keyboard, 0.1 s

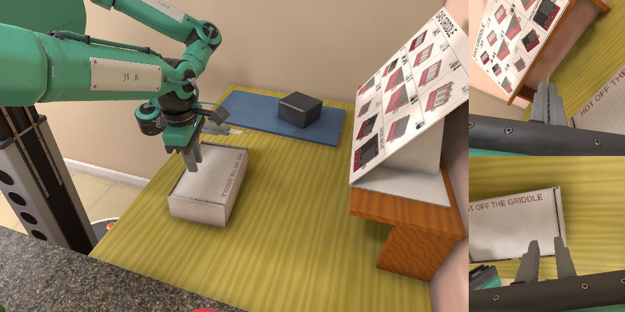R -88 437 542, 12 99 7, -24 10 -97, 20. L -24 451 693, 98 6 -18, -12 93 -34, 0. Base. Camera 617, 0 61 79, 100 0 0

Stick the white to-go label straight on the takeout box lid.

L> a12 r1 s19 k1 q2 x1
